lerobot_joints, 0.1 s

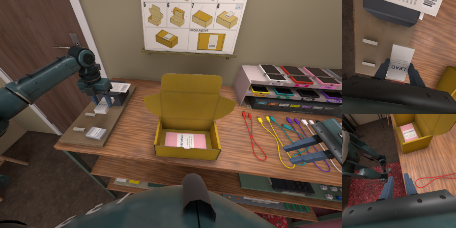R joints 37 90 -45 112 126 -70 102, 352 -307 159, 0 65 -76, 100 1 1, 28. L joints 66 53 -59 80 74 -98 24, 521 371 123, 0 0 -100, 3 -100 0, 48. Torso joints 470. Base. Head 8 45. Camera 110 11 518, 70 10 -71, 14 -99 0
{"right_j1.pos": 36.7, "right_j2.pos": 89.6, "right_j3.pos": -45.1, "right_j4.pos": 112.3, "right_j5.pos": 126.2, "right_j6.pos": -69.6, "right_j7.pos": 102.1, "right_grip.pos": 25, "left_j1.pos": 66.1, "left_j2.pos": 52.9, "left_j3.pos": -59.0, "left_j4.pos": 80.3, "left_j5.pos": 73.7, "left_j6.pos": -98.5, "left_j7.pos": 24.3, "left_grip.pos": 44, "t1.pos": 469.9, "forward.pos": 0.0, "left.pos": 0.0, "turn_left.pos": 0.0, "pan.pos": 8.1, "tilt.pos": 45.0}

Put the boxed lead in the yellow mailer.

{"right_j1.pos": 36.7, "right_j2.pos": 89.6, "right_j3.pos": -45.0, "right_j4.pos": 112.4, "right_j5.pos": 126.3, "right_j6.pos": -69.6, "right_j7.pos": 102.2, "right_grip.pos": 25, "left_j1.pos": 67.0, "left_j2.pos": 54.5, "left_j3.pos": -60.0, "left_j4.pos": 88.8, "left_j5.pos": 76.2, "left_j6.pos": -100.4, "left_j7.pos": 31.4, "left_grip.pos": 42, "t1.pos": 469.2, "forward.pos": 0.0, "left.pos": -0.2, "turn_left.pos": 0.0, "pan.pos": 8.2, "tilt.pos": 45.0}
